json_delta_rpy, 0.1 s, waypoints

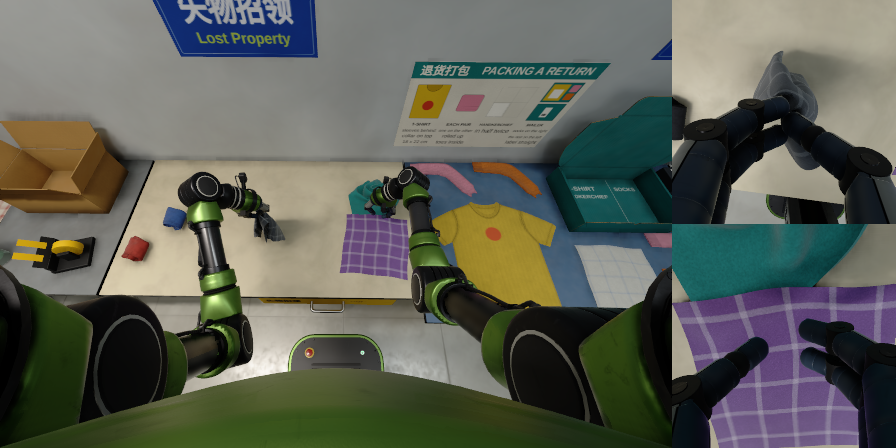R 606 -162 882, 7 -1 -100, -10 -100 0, 22, tips 0 -20 146, 12 19 147, -12 19 146. L 526 253 1024, 29 2 -96, 7 -100 0, 0, tips 0 7 145, 12 -5 147, -12 -4 146. Base. Head 0 62. Camera 98 0 1754, 47 0 -88, 0 -100 0

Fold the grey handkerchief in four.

{"right": {"position": {"x": 0.3, "y": 0.2, "z": 0.2}, "thumb": {"thumb_x": 0.0, "thumb_y": 0.4, "thumb_z": -0.1}, "index": {"index_x": 0.0, "index_y": -1.0, "index_z": -1.2}, "middle": {"middle_x": 0.0, "middle_y": 0.4, "middle_z": 0.1}}, "left": {"position": {"x": 17.1, "y": -28.1, "z": 6.2}, "rotation": {"roll": -0.3, "pitch": -0.3, "yaw": 0.2}, "thumb": {"thumb_x": 0.0, "thumb_y": -13.1, "thumb_z": -6.2}, "index": {"index_x": 0.0, "index_y": 11.5, "index_z": -5.8}, "middle": {"middle_x": 0.0, "middle_y": 9.4, "middle_z": -4.7}}, "base": {"forward": -0.3, "left": -0.5, "turn_left": 0.0}, "head": {"pan": 0.2, "tilt": 0.0}}
